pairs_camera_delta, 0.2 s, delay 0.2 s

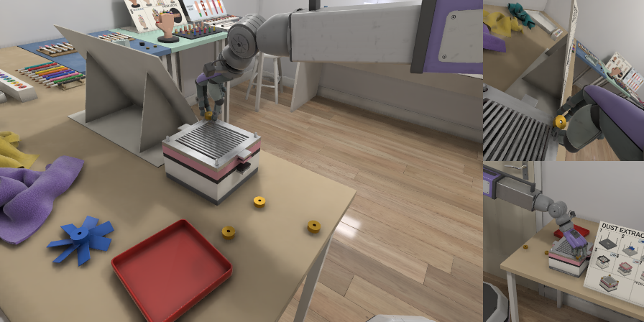R -80 -121 744, -4 82 58, -67 -45 59, 21, tips 16 29 122, 24 65 123, 5 64 123, -8 28 67, -17 31 57. Base. Camera 1216, 5 -81 -58

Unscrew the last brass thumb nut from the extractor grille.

position x=+0 y=+0 z=+1 rotation rx=-1.9 ry=+39.1 rz=+27.8 grip=+11 thumb thumb_x=+0 thumb_y=-4 thumb_z=+0 index index_x=+0 index_y=+5 index_z=+0 middle middle_x=+0 middle_y=+7 middle_z=+0 ring ring_x=-1 ring_y=+1 ring_z=+6 little little_x=-1 little_y=+0 little_z=+4
